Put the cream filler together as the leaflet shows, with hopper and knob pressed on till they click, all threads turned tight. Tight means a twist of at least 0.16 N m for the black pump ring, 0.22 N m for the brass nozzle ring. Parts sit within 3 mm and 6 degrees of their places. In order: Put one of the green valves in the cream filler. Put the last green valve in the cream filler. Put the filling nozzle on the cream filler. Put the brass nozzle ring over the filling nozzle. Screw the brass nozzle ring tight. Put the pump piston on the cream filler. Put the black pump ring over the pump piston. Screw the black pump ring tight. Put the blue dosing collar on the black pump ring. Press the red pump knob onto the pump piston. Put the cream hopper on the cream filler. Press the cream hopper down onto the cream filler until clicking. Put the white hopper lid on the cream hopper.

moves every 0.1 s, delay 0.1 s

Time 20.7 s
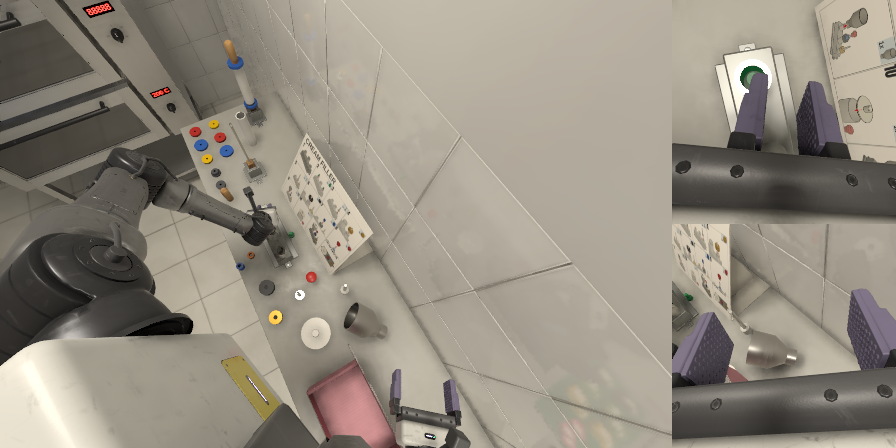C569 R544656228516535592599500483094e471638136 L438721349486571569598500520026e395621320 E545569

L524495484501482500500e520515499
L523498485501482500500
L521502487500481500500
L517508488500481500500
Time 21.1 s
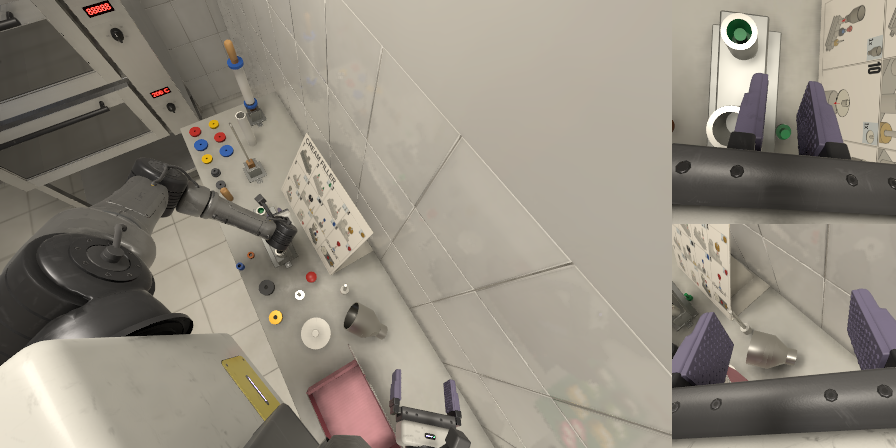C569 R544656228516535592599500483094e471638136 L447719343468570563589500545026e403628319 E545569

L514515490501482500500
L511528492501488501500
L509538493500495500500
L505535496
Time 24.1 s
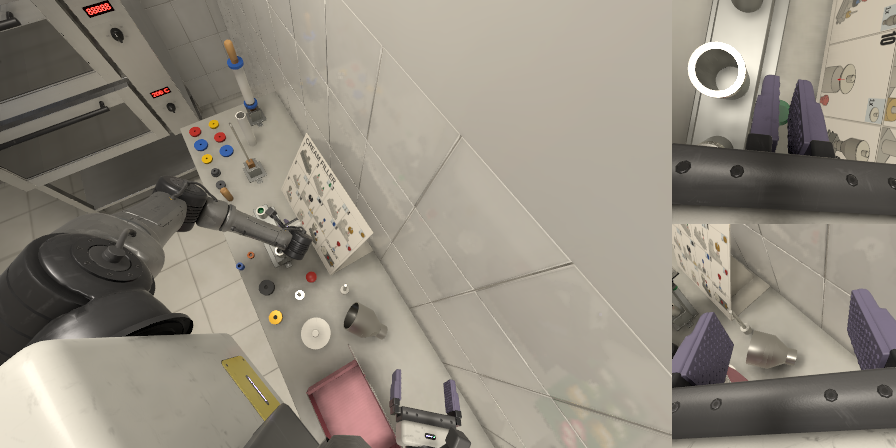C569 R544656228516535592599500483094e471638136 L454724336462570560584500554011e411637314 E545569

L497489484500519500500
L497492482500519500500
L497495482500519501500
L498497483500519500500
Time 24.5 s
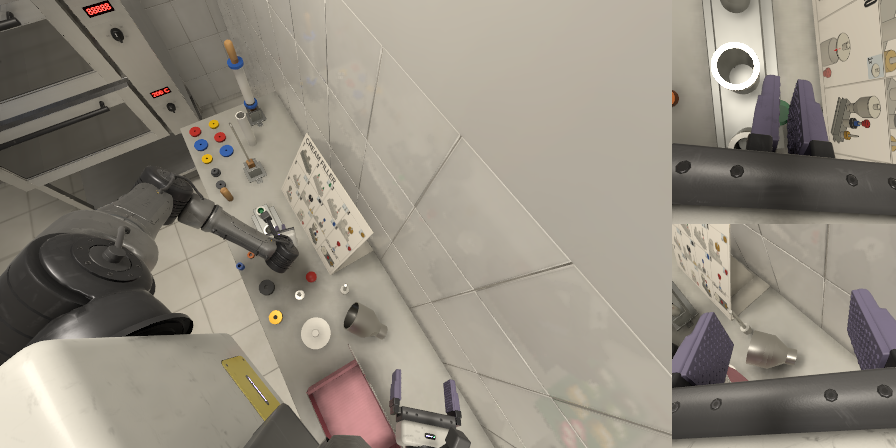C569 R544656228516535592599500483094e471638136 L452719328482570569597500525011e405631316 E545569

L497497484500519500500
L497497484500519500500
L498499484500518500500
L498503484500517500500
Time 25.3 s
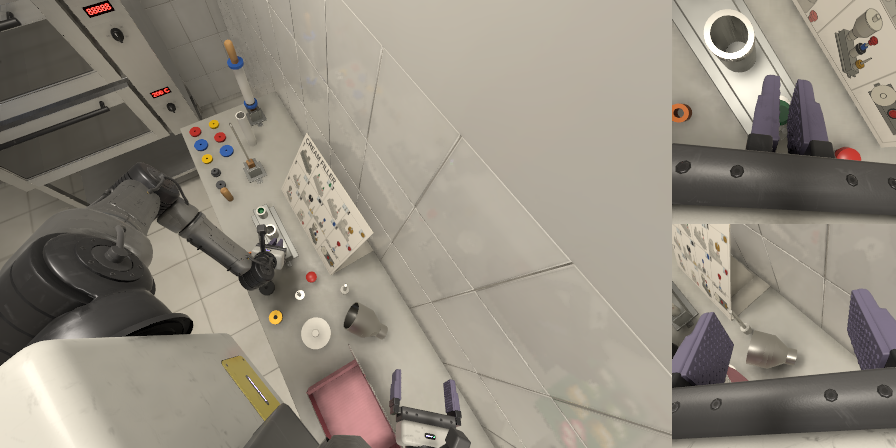C569 R544656228516535592599500483094e471638136 L451720318513570570598500482011e398628316 E545569

hold
hold
L500502501
L500503501
L500504501
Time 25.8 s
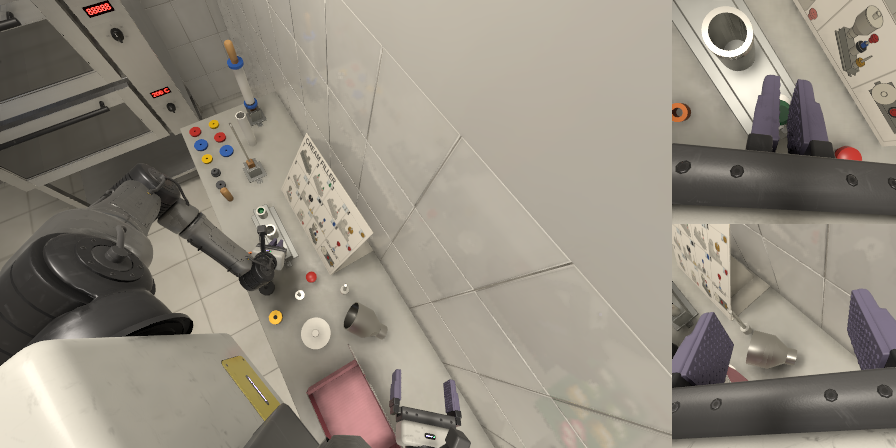C569 R544656228516535592599500483094e471638136 L451721317513570570598500481011e399629316 E545569

L500504500
L500504499
L500504500
L500503500
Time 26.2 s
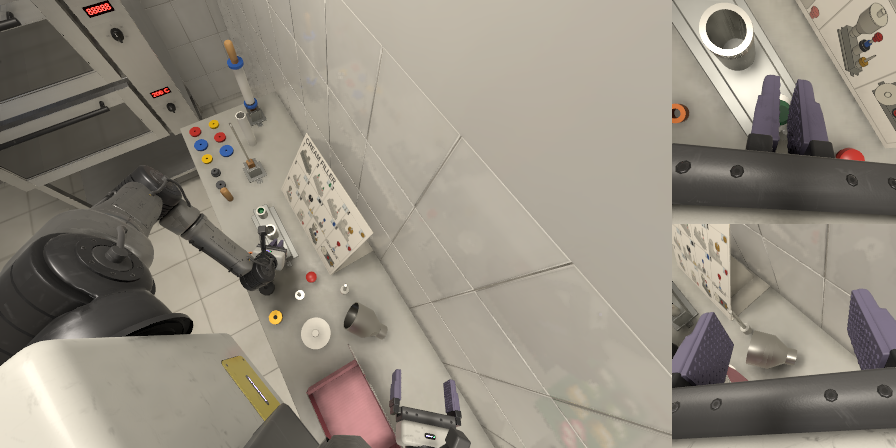C569 R544656228516535592599500483094e471638136 L451723317513570570598500481011e399630315 E545569

hold
hold
L500506500
L500512500500500500510
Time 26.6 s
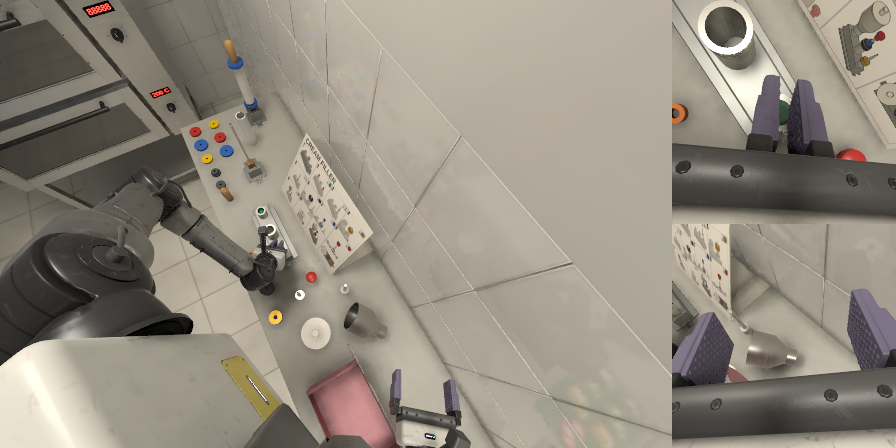C569 R544656228516535592599500483094e471638136 L451724317513570570598500481011e399630315 E545569

L500510500500500500508
hold
hold
hold
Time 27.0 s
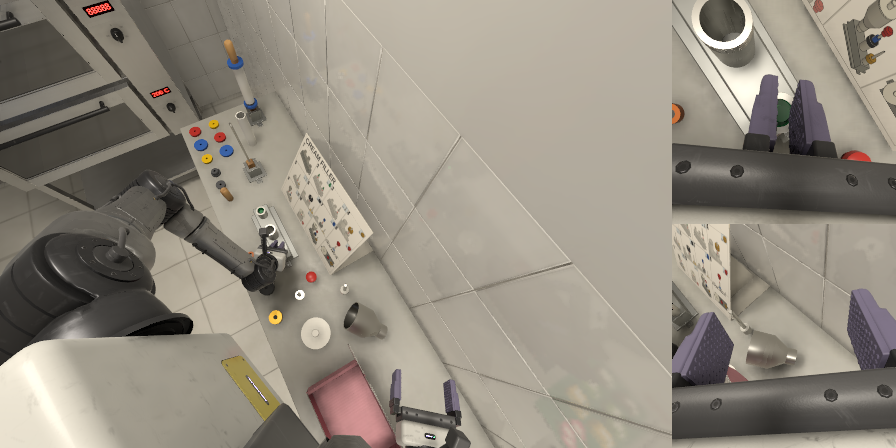C569 R544656228516535592599500483094e471638136 L451727317513570570598500481013e400632314 E545569

hold
L500499500500500500505
L500494500
L501489500
L505489499
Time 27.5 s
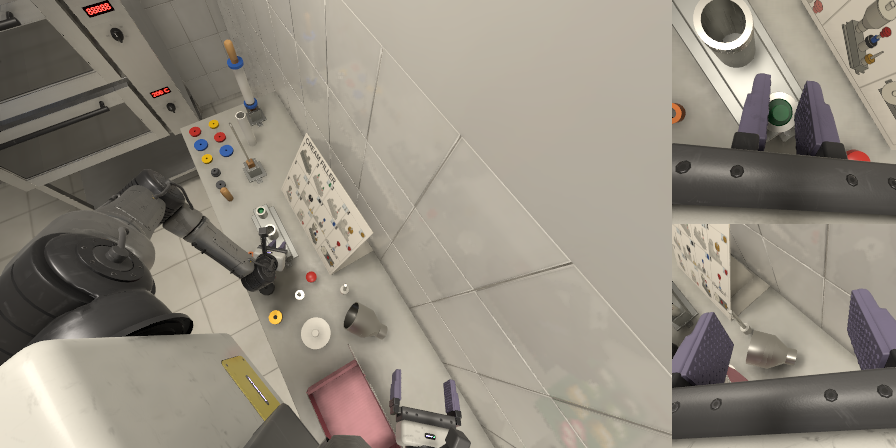C569 R544656228516535592599500483094e471638136 L451725317513570570598500481024e400631314 E545569

L509493499
L511499498
L509505498e509505500
L505511499
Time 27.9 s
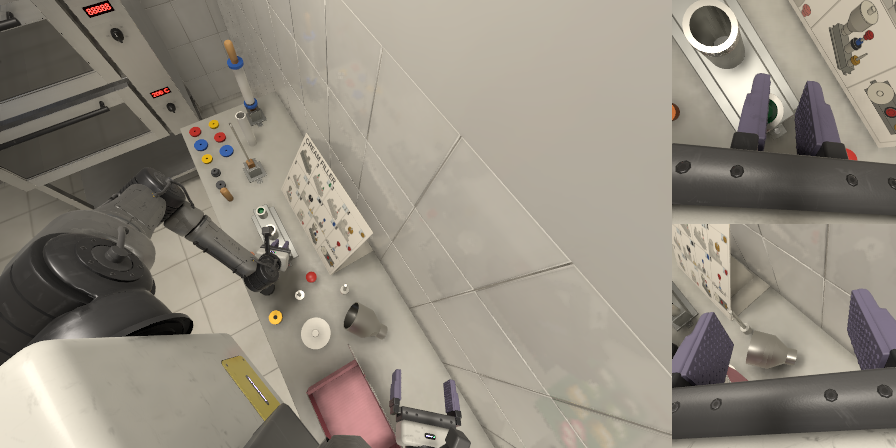C569 R544656228516535592599500483094e471638136 L454723317513570570598500481024e401631315 E545569

L502514500
L499515499
L499514498
L499511499
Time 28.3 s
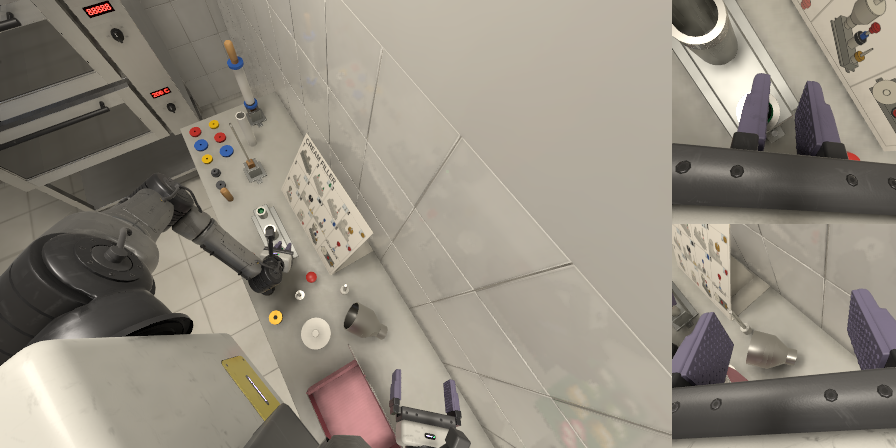C569 R544656228516535592599500483094e471638136 L455728317513570570598500481024e404634313 E545569

L499508500
hold
hold
hold
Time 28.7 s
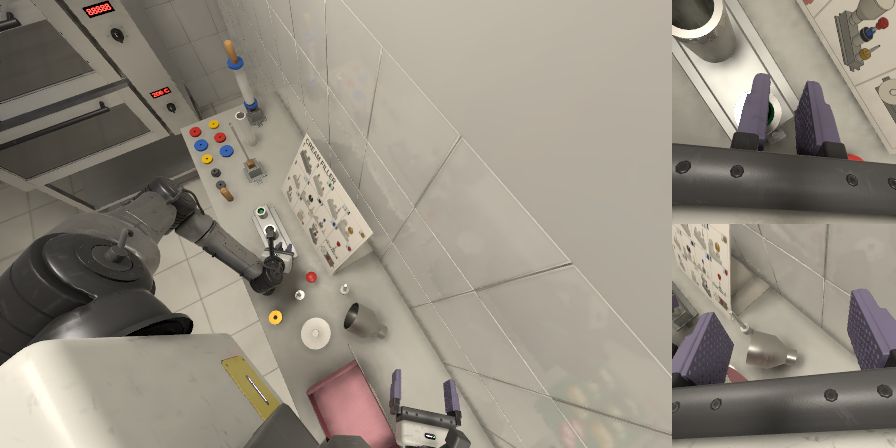C569 R544656228516535592599500483094e471638136 L455730317513570570598500482024e405635312 E545569

L500491496499502500500
L502481491499504500526
L507482481499509500500
L513490470499515500500
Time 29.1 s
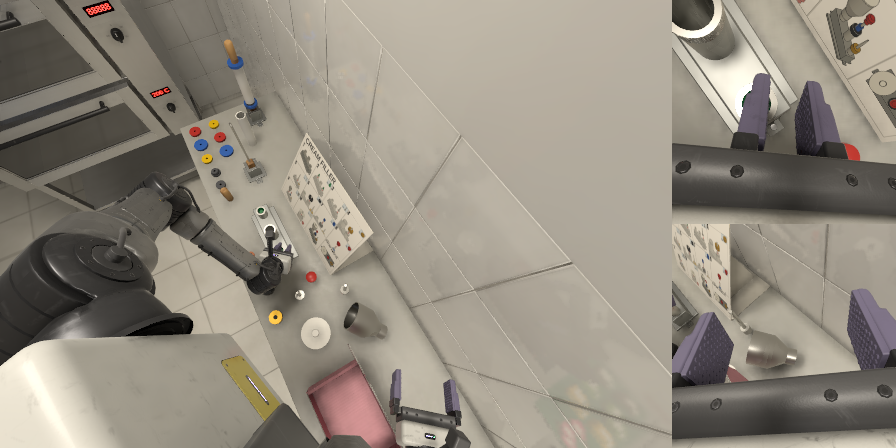C569 R544656228516535592599500483094e471638136 L456725314516571569597500477024e403633314 E545569

L516496461499518501500
L516498460499519501500e507506497
L516498461498519501500
L516498462498519500500
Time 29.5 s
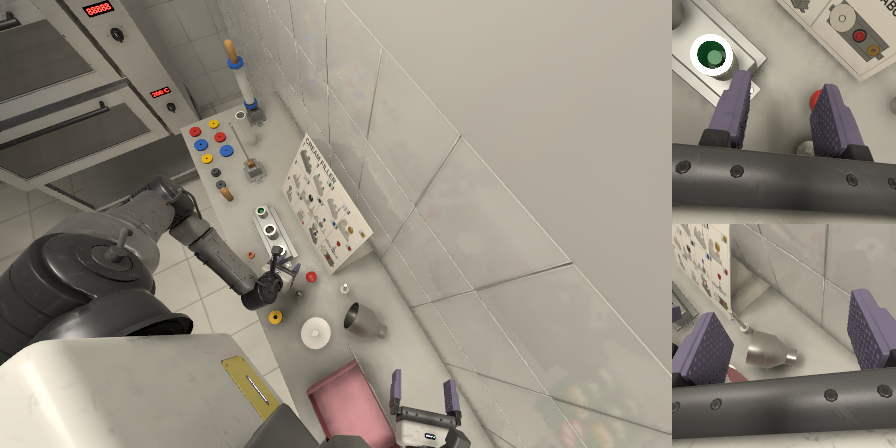C569 R544656228516535592599500483094e471638136 L462724299532572561588501453050e404635313 E545569

L516499461498518500500
L514500462499517501500
L511504473499513501500
L506508485499508500500
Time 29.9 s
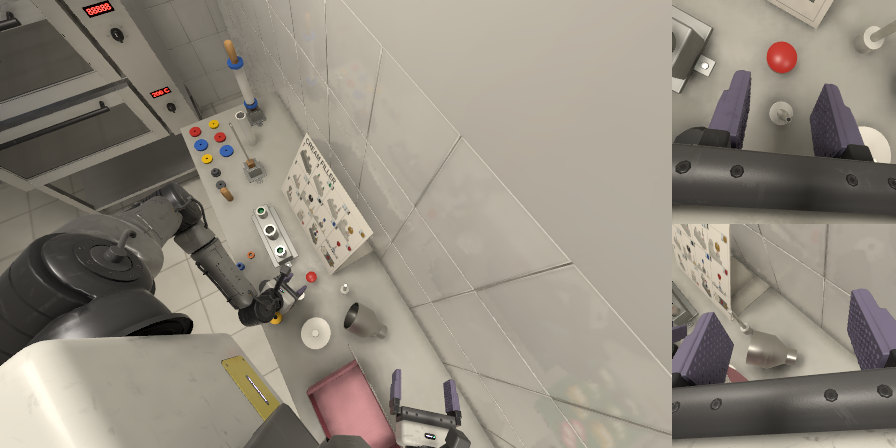C569 R544656228516535592599500483094e471638136 L469723283546574550573500432050e407638310 E545569

L502506494
L500502498500501500500
L500500500
hold
L500502501500500500479
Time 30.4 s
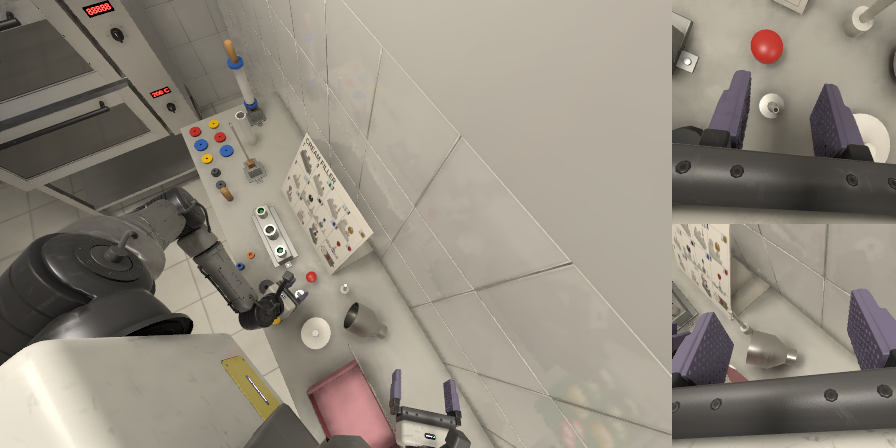C569 R544656228516535592599500483094e471638136 L470725280548574547570500429050e409640309 E545569

L499510501
L499519502
L500526501e511510492
L500530500
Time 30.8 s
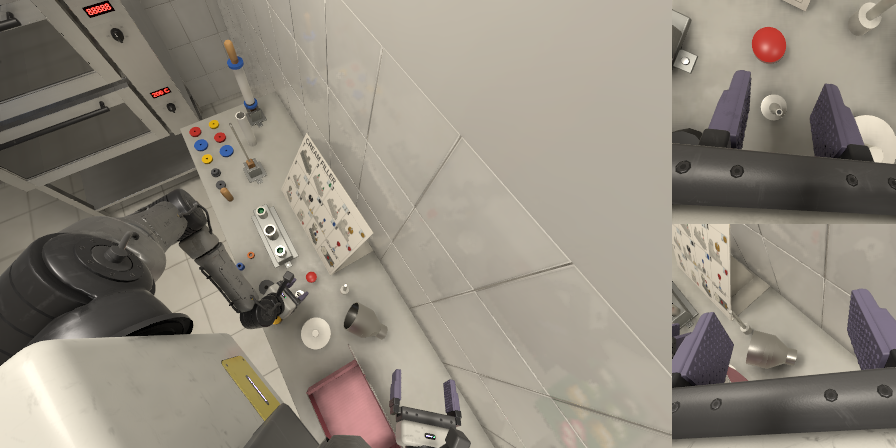C569 R544656228516535592599500483094e471638136 L470729281548574547570500428047e410641307 E545569

L500532500
L499530499
L500524499
L500516500
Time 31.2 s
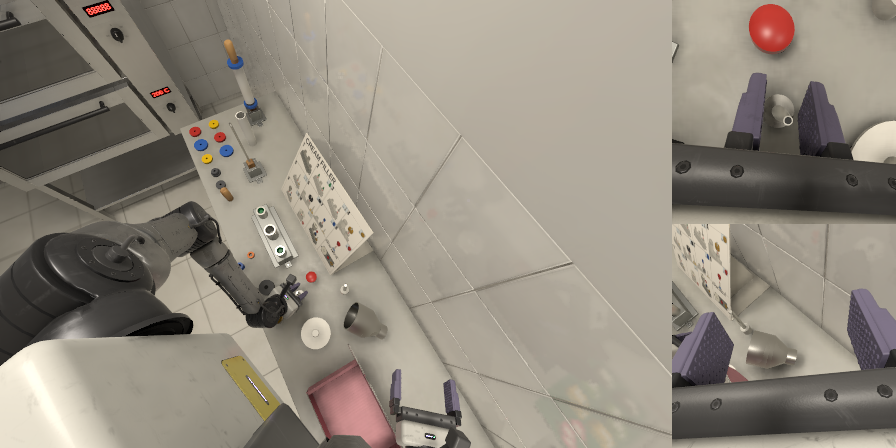C569 R544656228516535592599500483094e471638136 L470742281548574547570500429029e415646302 E545569

L499508500
hold
L500500500
L500500500500500500471
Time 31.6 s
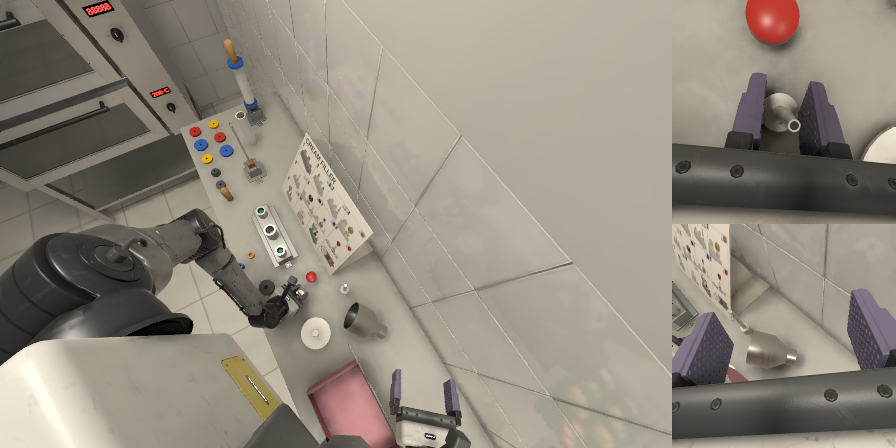C569 R544656228516535592599500483094e471638136 L470747281548574547570500429029e417648299 E545569

hold
hold
hold
hold
hold
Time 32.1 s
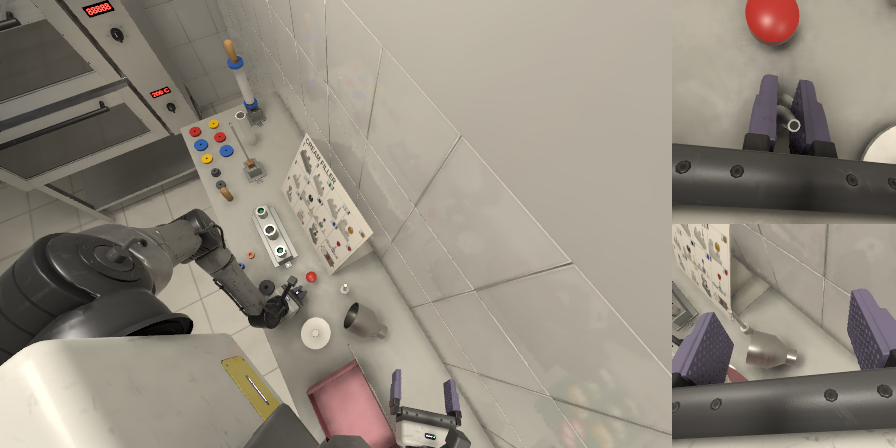C569 R544656228516535592599500483094e471638136 L470747281548574547570500429012e417648299 E545569

hold
hold
L500487501
L499473502
L495462510500498500500e484480524
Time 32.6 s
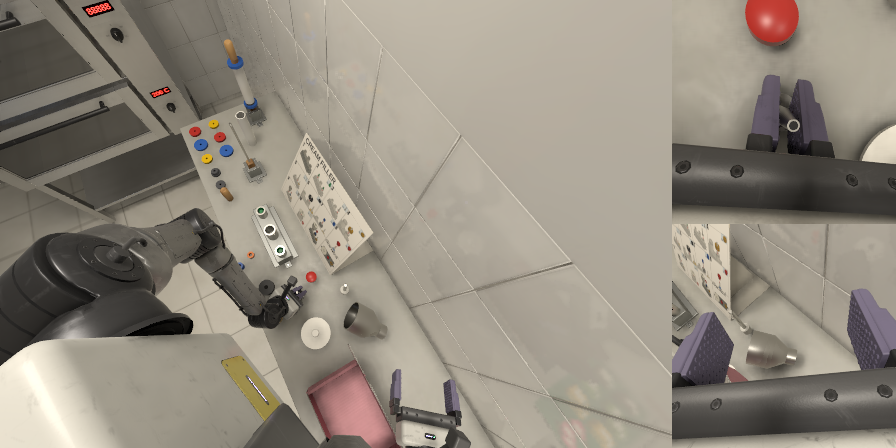C569 R544656228516535592599500483094e471638136 L470745281548574547570500429011e416647300 E545569

L492458520500496500500
L486464533500492500500
L481475542500489500500
L478482547500488500500
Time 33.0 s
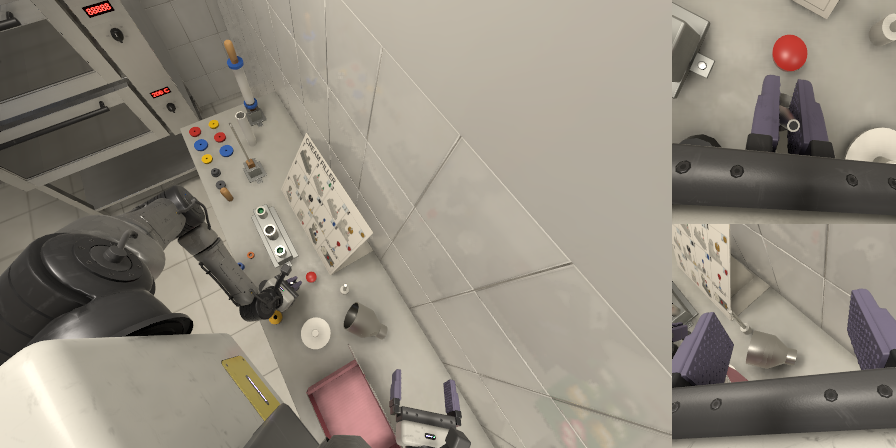C569 R544656228516535592599500483094e471638136 L466729288545574550574500433011e408638311 E545569

L478484547500488500500
L477485547500488500500e484474517
L479488543500489500500e488477515
L485498532501492500500
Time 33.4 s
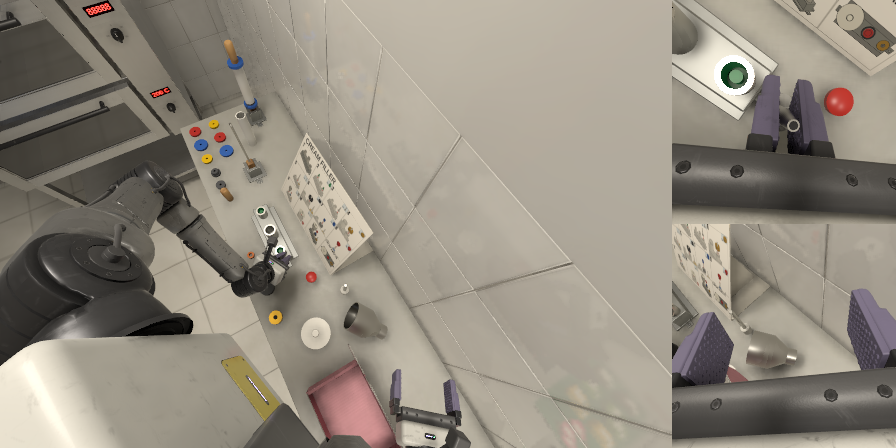C569 R544656228516535592599500483094e471638136 L456722308535575557585500447011e399627318 E545569

L491507518501495500500
L497508506
L500503502500499500500
hold
